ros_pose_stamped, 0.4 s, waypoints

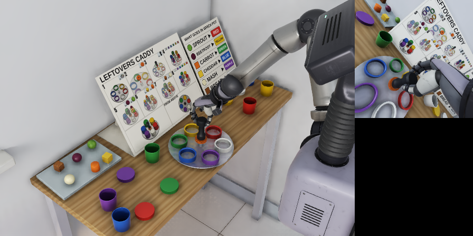R 492 -245 116, 0 0 -100, 100 -6 0, 30, tips 12 18 104, 20 60 105, 5 61 105, -8 35 48. Base. Camera -5 694 950, 42 -67 -61, -85 -53 0
pose: {position: {x: 0.4920, y: -0.2448, z: 0.1162}, orientation: {x: -0.729, y: -0.685, z: 0.000, w: 0.000}}
gripper: {position: 0.0305}
thumb: {thumb_x: 0.0121, thumb_y: 0.0178, thumb_z: 0.1044}
index: {index_x: 0.0198, index_y: 0.0604, index_z: 0.1052}
middle: {middle_x: 0.0046, middle_y: 0.0614, middle_z: 0.1053}
ring: {ring_x: -0.0085, ring_y: 0.0349, ring_z: 0.0484}
base: {forward: 0.0000, left: 0.0000, turn_left: 0.000}

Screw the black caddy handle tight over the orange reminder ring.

pose: {position: {x: 0.4941, y: -0.2441, z: 0.1167}, orientation: {x: -0.969, y: -0.247, z: -0.001, w: -0.001}}
gripper: {position: 0.0152}
thumb: {thumb_x: 0.0154, thumb_y: 0.0369, thumb_z: 0.0996}
index: {index_x: 0.0185, index_y: 0.0517, index_z: 0.1034}
middle: {middle_x: 0.0044, middle_y: 0.0510, middle_z: 0.1021}
ring: {ring_x: -0.0085, ring_y: 0.0357, ring_z: 0.0468}
base: {forward: 0.0000, left: -0.0001, turn_left: 0.000}
